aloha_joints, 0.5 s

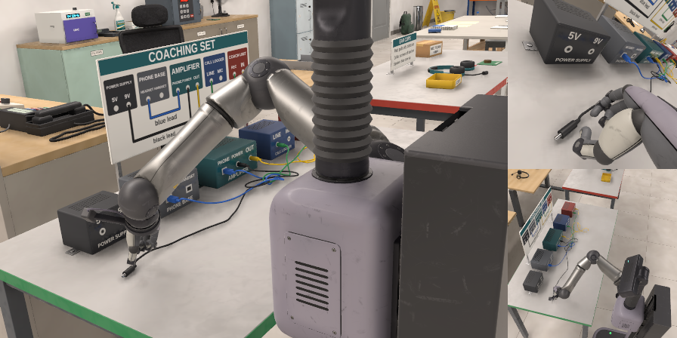R joints 119 22 44 104 73 71 -31, 544 -98 29, 23 13 -97, 48 -87 0, 10, tips 15 23 90, 15 56 91, 5 37 62, -8 34 55. Torso joints 677. Base. Camera -221 544 546, 55 -76 -34, -82 -57 -6
[2.079, 0.380, 0.768, 1.816, 1.267, 1.239, -0.537, 0.12, 0.015, 0.023, 0.090, 0.015, 0.056, 0.091, 0.005, 0.037, 0.062, -0.008, 0.034, 0.055, 0.677, 0.000, 0.000, 0.000]

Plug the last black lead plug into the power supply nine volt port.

[2.188, 0.646, 0.637, 1.910, 1.043, 0.668, -1.227, 0.16, 0.015, 0.021, 0.090, 0.014, 0.057, 0.092, 0.005, 0.036, 0.061, -0.008, 0.034, 0.055, 0.678, 0.000, 0.000, 0.000]
